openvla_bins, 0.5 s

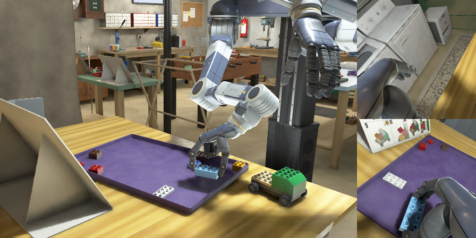R 80 137 962, -17 99 -3, -90 -14 41, 58, tips 15 11 124, 24 84 125, 7 84 125, -9 41 58, -21 41 53. L 246 -70 720, -17 95 25, -19 -28 94, 96, tips 15 12 123, 21 -106 124, 4 -106 125, -13 -107 122, -28 -104 102. Base. Camera 1426, 1 -96 -27

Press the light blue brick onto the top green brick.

174 115 115 129 60 109 116 128 128 128 128 128 128 128 128 128 128 129 127 128 129 127 128 128 128 128 128 128 255 128 128 128 128 128 128 128 128 128 128 128 128 128 128 128 128 128 128
